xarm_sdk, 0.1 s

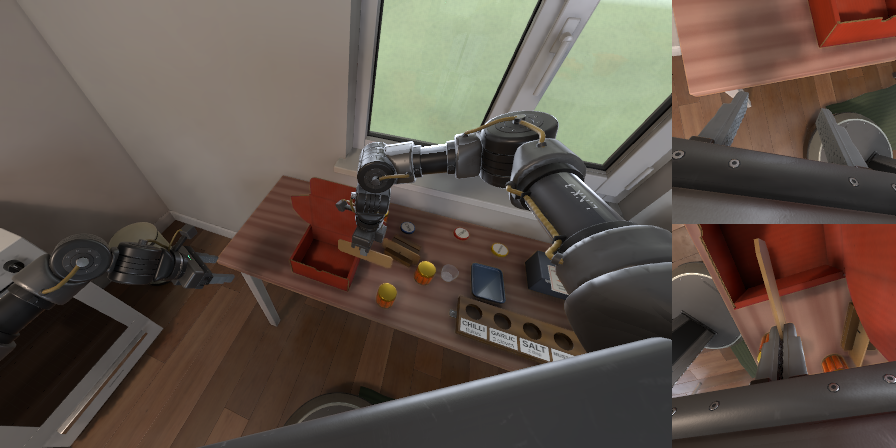R 514 -174 156, -1 0 -100, 82 -58 0, 2. L 531 226 156, 33 -47 -82, -82 -57 0, 74. Base. Camera 126 -15 763, 63 -12 -77, -19 -98 0
right.set_servo_cartesian([514.1, -174.1, 155.9, -179.7, 0.3, 54.8])
right.set_gripper_position(17)
left.set_servo_cartesian([531.1, 225.8, 156.3, 179.8, -35.3, -55.0])
left.set_gripper_position(572)
base.move(0.0, 0.0, 0.0)

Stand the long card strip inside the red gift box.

right.set_servo_cartesian([529.3, -116.8, 156.8, -180.2, 0.1, 57.3])
right.set_gripper_position(2)
left.set_servo_cartesian([531.3, 226.2, 156.5, 179.8, -35.3, -55.0])
